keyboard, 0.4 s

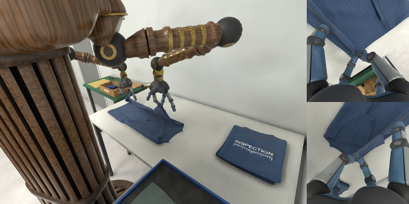R 9 507 919, 1 100 1, 70 -2 71, 0, tips 0 -6 179, 128 0 172, 2 9 181, -116 0 177. L -292 600 1298, 1 100 1, -70 2 -71, 0, tips 0 6 179, 115 0 177, 0 -11 180, -126 0 173. Base. Camera 694, -4 47 88, 100 8 0

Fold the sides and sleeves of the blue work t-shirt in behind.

R> a34 f39 s31 L> a11 f15 s12
